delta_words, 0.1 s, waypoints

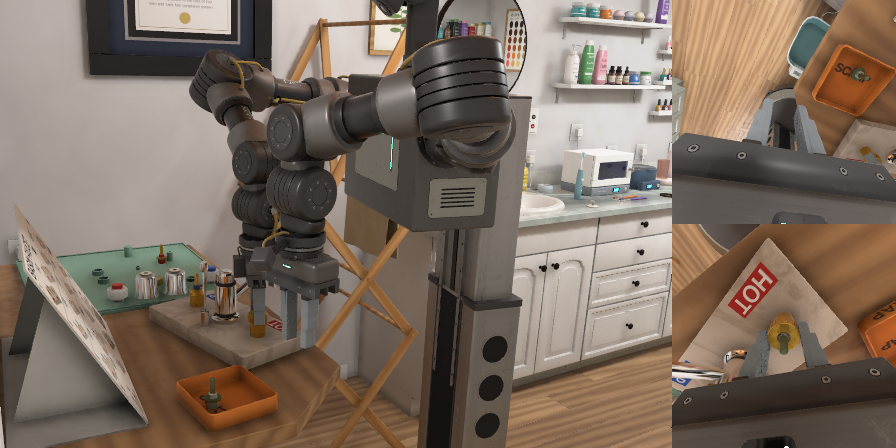R -132 475 1180, 0 100 0, 22 0 -98, 36. L -40 385 884, 0 100 0, -71 0 71, 28. Base. Camera 550, 1 24 97, 100 -3 0

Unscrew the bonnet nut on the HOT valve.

R right 0 tipaway 0 close 10 L left 1 away 1 tipaway 0 B500500500
